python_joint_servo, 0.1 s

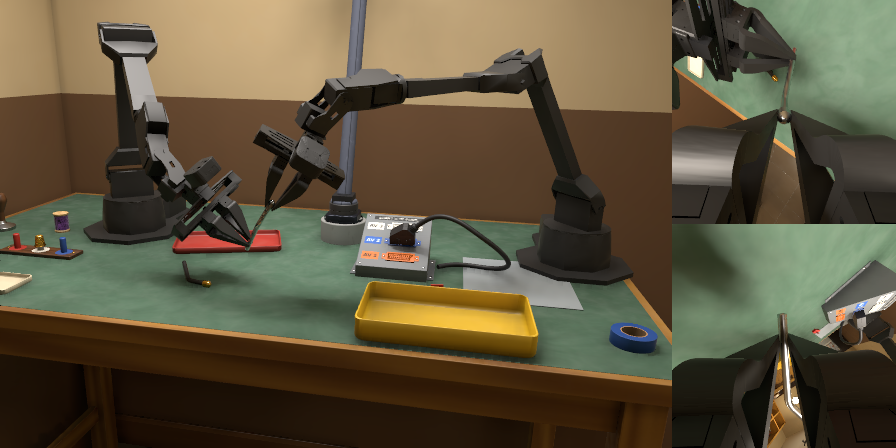R joints 40 7 129 81 38 -76, 293 -118 77, -1 77 -63, -77 40 50, 7. L joints 56 31 63 19 60 66, 343 -54 159, 1 -52 -86, -27 82 -50, 11. Camera 1218 225 384, -94 -19 -27, -20 98 2
right.servo_j([0.690, 0.114, 2.247, 1.407, 0.658, -1.330])
right.gripper.move(0.007)
left.servo_j([0.979, 0.541, 1.101, 0.331, 1.055, 1.156])
left.gripper.move(0.011)

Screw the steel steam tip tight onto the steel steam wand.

right.gripper.move(0.000)
left.servo_j([0.980, 0.541, 1.101, 0.332, 1.052, 0.764])
left.gripper.move(0.001)
